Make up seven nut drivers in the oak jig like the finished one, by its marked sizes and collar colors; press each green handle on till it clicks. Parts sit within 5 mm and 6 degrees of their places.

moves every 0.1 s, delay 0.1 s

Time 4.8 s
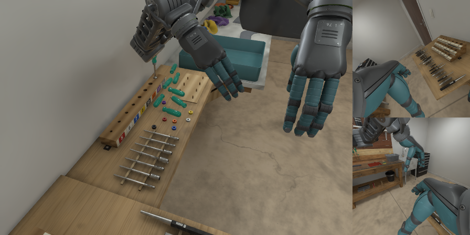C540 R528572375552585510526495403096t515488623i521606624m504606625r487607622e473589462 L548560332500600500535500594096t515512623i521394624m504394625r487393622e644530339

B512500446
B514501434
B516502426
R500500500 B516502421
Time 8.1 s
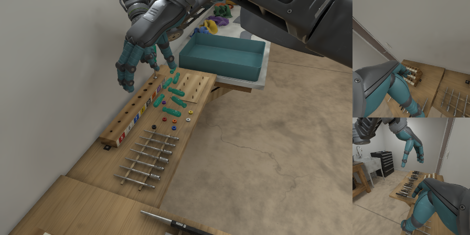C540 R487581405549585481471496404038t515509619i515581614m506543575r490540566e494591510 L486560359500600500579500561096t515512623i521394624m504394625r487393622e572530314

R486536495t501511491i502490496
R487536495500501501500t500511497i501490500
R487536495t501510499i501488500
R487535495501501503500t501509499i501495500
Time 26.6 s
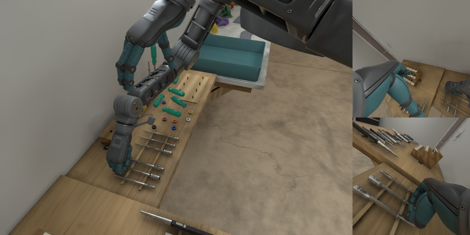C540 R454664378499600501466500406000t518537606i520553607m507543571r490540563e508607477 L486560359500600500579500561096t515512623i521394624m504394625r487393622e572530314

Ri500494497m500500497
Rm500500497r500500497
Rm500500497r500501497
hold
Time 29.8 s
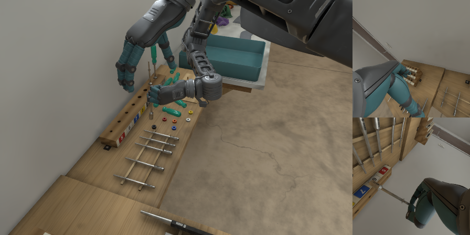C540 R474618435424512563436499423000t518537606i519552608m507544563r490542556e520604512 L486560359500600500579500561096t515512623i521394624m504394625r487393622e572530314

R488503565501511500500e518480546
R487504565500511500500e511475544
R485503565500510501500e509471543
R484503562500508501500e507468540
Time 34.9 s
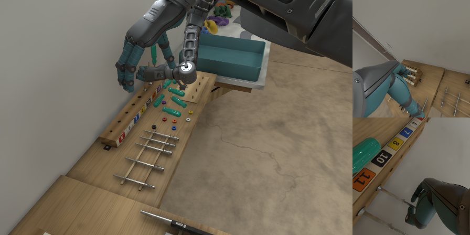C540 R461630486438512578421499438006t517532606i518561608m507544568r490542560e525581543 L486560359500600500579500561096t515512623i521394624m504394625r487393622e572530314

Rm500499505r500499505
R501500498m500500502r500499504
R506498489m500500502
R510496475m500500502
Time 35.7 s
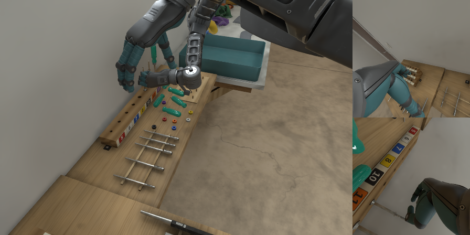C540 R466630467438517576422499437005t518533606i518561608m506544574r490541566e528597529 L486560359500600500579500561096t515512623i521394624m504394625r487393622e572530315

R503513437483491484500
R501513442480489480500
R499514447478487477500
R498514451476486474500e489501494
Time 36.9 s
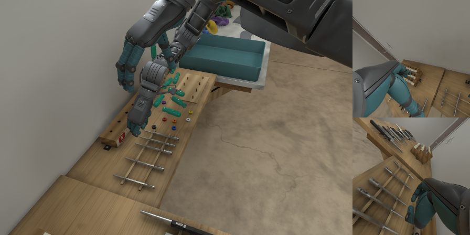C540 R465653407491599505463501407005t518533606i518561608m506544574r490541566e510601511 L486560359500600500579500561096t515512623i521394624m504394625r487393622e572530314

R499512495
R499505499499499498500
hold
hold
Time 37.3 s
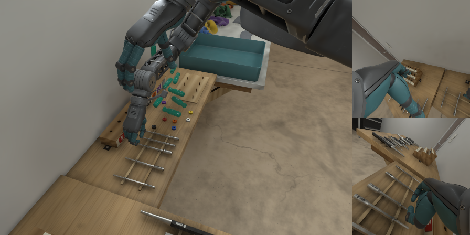C540 R464657404500600500466500406005t518533606i518561608m506544574r490541566e508601509 L486560359500600500579500561096t515512623i521394624m504394625r487393622e572530314

R500501501
R500505501
R500509501
R501514501
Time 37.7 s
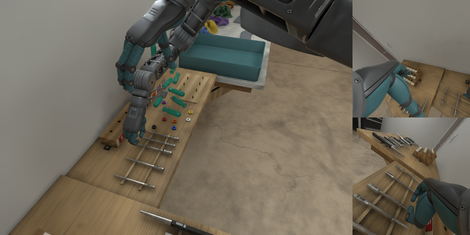C540 R464658404500600500466500406005t518533606i518561608m506544574r490541566e509601509 L486560359500600500579500561096t515512623i521394624m504394625r487393622e572530314

R501517501
R500515500
R500511500
R500505500
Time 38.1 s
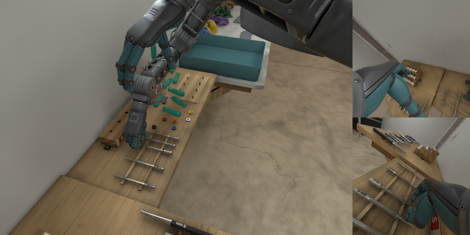C540 R464664405500600501466500406005t518533606i518561608m506544574r490541566e509602508 L486560359500600500579500561096t515512623i521394624m504394625r487393622e572530314

R500503500
hold
hold
hold
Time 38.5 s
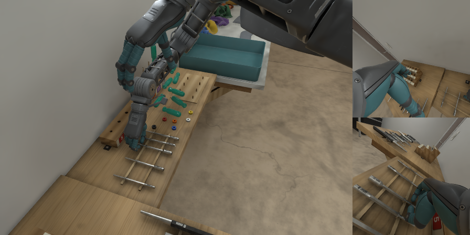C540 R464665404500600501466500406005t518533606i518561608m506544574r490541566e510602508 L486560359500600500579500561096t515512623i521394624m504394625r487393622e572530314

hold
Rt499504500i500495500
Rt500504500
Rt500504500i501495500
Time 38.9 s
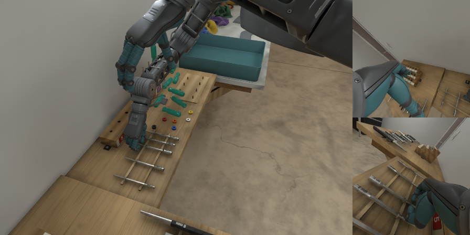C540 R464665404500600501466501406002t517535606i518559608m506544574r490541566e510602508 L486560359500600500579500561096t515512623i521394624m504394625r487393622e572530314

Ri501495499
Ri501495499
Rt500501500i500495500
Rt500499499i500499499
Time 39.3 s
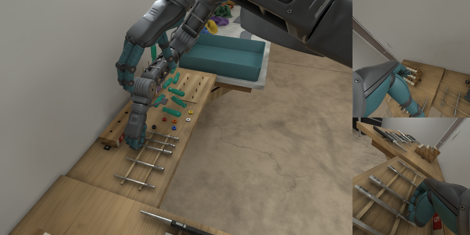C540 R464665405500600501466500406000t518537606i519554608m506544574r490541566e510602508 L486560359500600500579500561096t515512623i521394624m504394625r487393622e572530314

Rt500502498i500498498m500500498r500500498
Rm500500497r500500497
Rt501504499i501497499m500500497
Rt501504499i501496499m500500497r500500497
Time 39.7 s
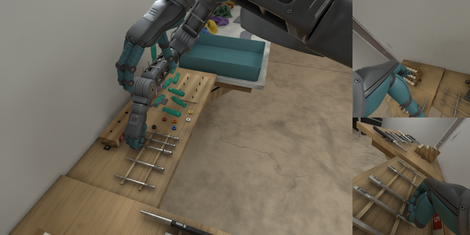C540 R464665405500600501466500406000t517537605i519553607m506544572r490541563e510602508 L486560359500600500579500561096t515512623i521394624m504394625r487393622e572530314

Rt501505498m500500497r500500497
Ri500495497m500500497
Rt501506497i501494497m500500497r500501497
R501499500501500501500m500500497
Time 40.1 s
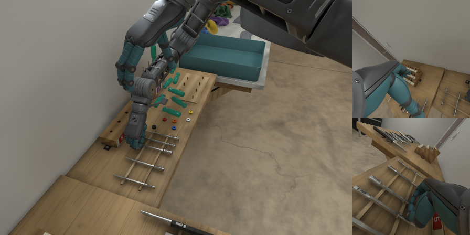C540 R464665405500600500466500406000t518537606i519553608m506544568r490541560e510602508 L486560359500600500579500561096t515512623i521394624m504394625r487393622e572530314

R501496500502500504500m500500497r500501497
R503491499503500508500
R504485498505500514500t500506497m500500497r500501498
R508478497508500521500
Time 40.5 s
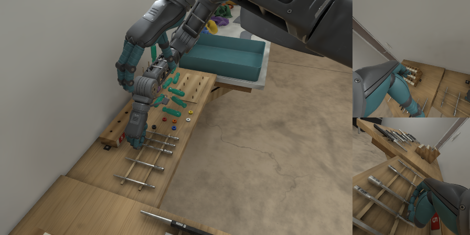C540 R464662404492600504466501406000t518537606i520552608m506544565r490542557e512603508 L486560359500600500579500561096t515512623i521394624m504394625r487393622e572530314

R511472496510500527500
R515469494511500530500
R519468493512500532500
R523469491512500533500
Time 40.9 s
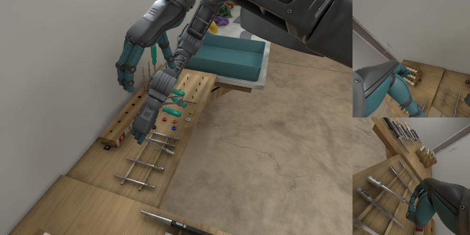C540 R468651403457589516465501406000t518537606i520552608m506544563r490543556e519607505 L486560359500600500579500561096t515512623i521394624m504394625r487393622e572530314

R527472490512500534500
R530476489512500534500
R532480488513500534500
R533482488512500532500
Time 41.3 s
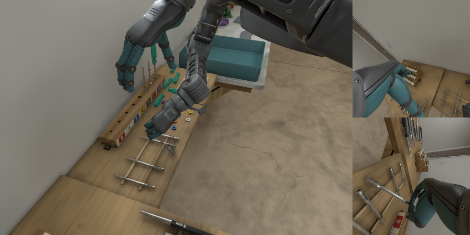C540 R478639400423557529465500406000t518537606i520552608m506544563r490543556e528611498 L486560359500600500579500561096t515512623i521394624m504394625r487393622e572530314

R532480488511500530500
R526475494509500525500
R517469502507501519500
R506468516505502512500e496498508
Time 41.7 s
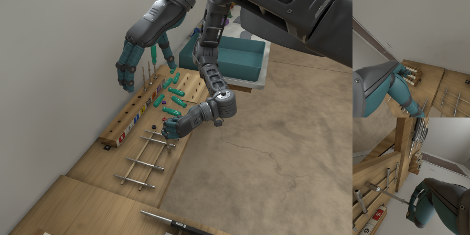C540 R489628396408520534465499406000t518538606i520552608m506544563r490543556e532613492 L486560359500600500579500561096t515512623i521394624m504394625r487393622e572530314

R496472530503503507500e491495522
R487480544502504503500e489490535
R482489554501506501500e490486544
R479495559500507500500e489482547
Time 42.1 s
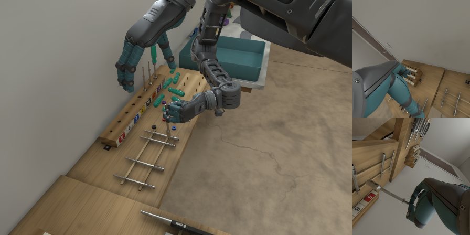C540 R487618410409511539461500408000t518537606i520552608m506544563r490543556e528610505 L486560359500600500579500561096t515512623i521394624m504394625r487393622e572530314

R477499560500508500500e488478547
R476500559500508500500
R476501558500508500500
R475502558500508501500
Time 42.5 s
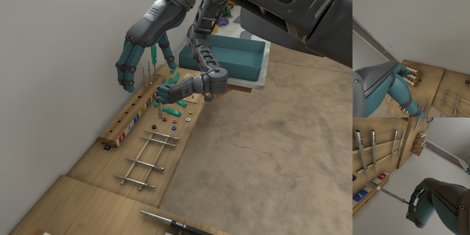C540 R478618434413511548452500412000t518537606i520552608m506544563r490543556e523600523 L486559359500600500579500561096t515512623i521394624m504394625r487393622e572530314

R473503558500507501500
R471504556500507500500e480460535
R471504552500506500500
R472504544500504500500
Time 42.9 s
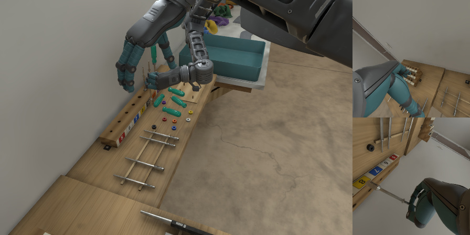C540 R468619457418511556444499417000t518537606i520552608m506544563r490543556e516584538 L486560359500600500579500561096t515512623i521394624m504394625r487393622e572530314

R476504536500503500500
R481503526
R488502515
R494502507
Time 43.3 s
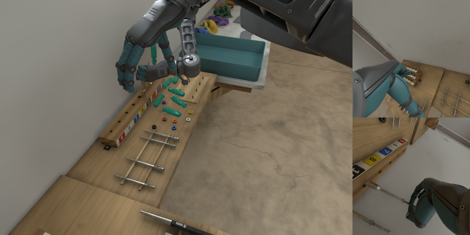C540 R458620470420511558441499419000t518537606i520552608m506544563r490543556e511573543 L486560359500600500579500561096t515512623i521394624m504394625r487393622e572530314

hold
hold
hold
R500500500
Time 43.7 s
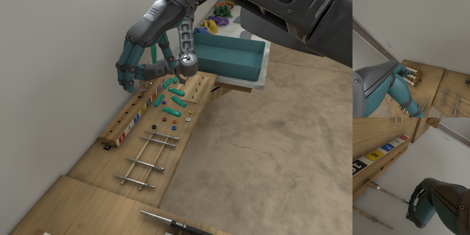C540 R458620471420511558441499419000t518537606i520552608m506544563r490543556e511573544 L486560359500600500579500561096t515512623i521394624m504394625r487393622e572530314

R499500500
R497500500
R496500500t502506497i500494496m500501499
R495501500
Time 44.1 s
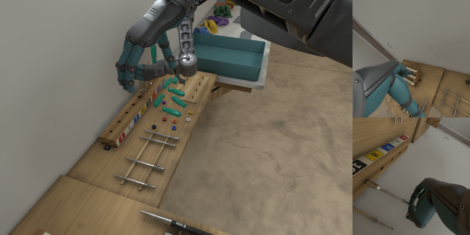C540 R457621471420511558441499419000t518537606i520552608m506544563r490543556e511573544 L486560359500600500579500561096t515512623i521394624m504394625r487393622e572530314

R495502500
R495502500
R496501500
R497501500
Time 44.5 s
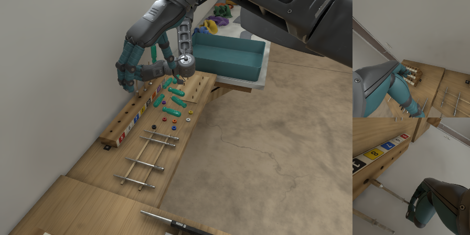C540 R455621471420511559441499419000t519537606i519552608m506545562r490543556e510573543 L486560359500600500579500561096t515512623i521394624m504394625r487393622e572530314

hold
R499500500
hold
hold
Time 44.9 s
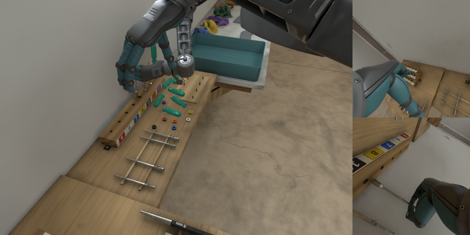C540 R454621472420511559441499419000t519537606i519552608m506545562r490543556e510573543 L486560359500600500579500561096t515512623i521394624m504394625r487393622e572530314

hold
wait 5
R501500501
R503500501
R504499502
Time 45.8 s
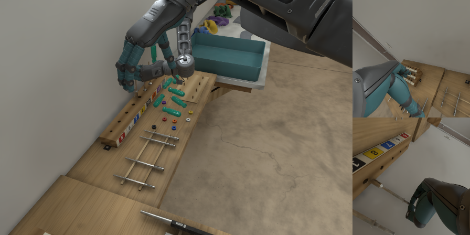C540 R455621472420511558441499419000t519537606i519552608m506545562r490543556e510572543 L486560359500600500579500561096t515512623i521394624m504394625r487393622e572530314

R505500503
R505500504
R505500504
R504500503
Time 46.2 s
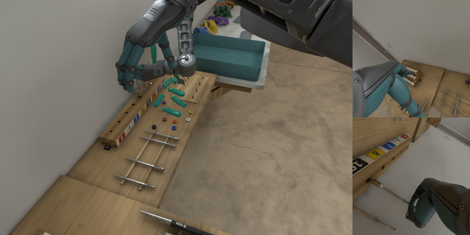C540 R457621473420511558441499419000t519537606i519552608m506545562r490543556e510571544 L486560359500600500579500561096t515512623i521394624m504394625r487393622e572530314

R503500502t500506497
hold
hold
hold
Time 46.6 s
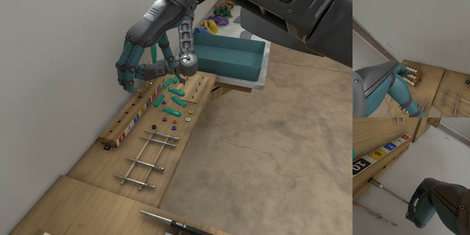C540 R458621474420511558441499419000t518537606i519552608m506545562r490543556e511571544 L486560359500600500579500561096t515512623i521394624m504394625r487393622e572530314

R500501500
R500504500
R500505499
R500506499
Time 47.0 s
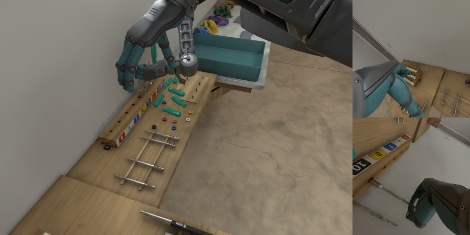C540 R458622473420511558441499419000t518537606i519552608m506545562r490543556e511572544 L486560359500600500579500561096t515512623i521394624m504394625r487393622e572530314

R499505500
R500500500
R502499501
hold
